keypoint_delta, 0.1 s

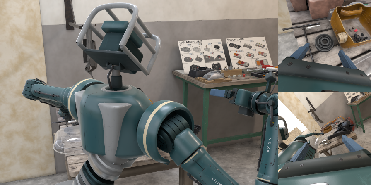R 286 282 972, -43 13 89, 85 38 36, 110. L -396 628 1737, 15 71 69, 98 2 -22, 98. Base. Camera 694, 0 26 97, 100 2 0

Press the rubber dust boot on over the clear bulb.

L501502502500500500500500500 B500500500
